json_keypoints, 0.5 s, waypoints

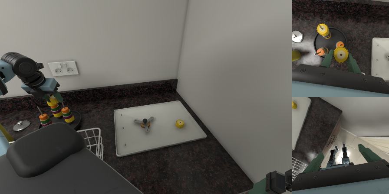R 257 -111 289, 21 0 -98, 0 -100 0, 110. L 243 685 203, 29 21 -93, 60 -80 0, 42. Base. Head 35 34. Camera 79 51 553, 68 47 -56, 57 -82 0
{"right": {"points": [232.5, -111.0, 406.5, 257.3, -46.1, 289.0, 257.2, -176.1, 289.1]}, "left": {"points": [208.8, 659.6, 315.5, 261.9, 660.0, 203.5, 224.6, 710.0, 203.4]}, "base": [0.0, 0.0, 0.000], "head": [0.609, 0.595]}

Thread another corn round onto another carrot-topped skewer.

{"left": {"points": [228.4, 673.4, 310.9, 278.5, 677.6, 198.8, 246.9, 720.0, 198.7]}, "base": [0.1, -0.1, 0.000], "head": [0.608, 0.595]}
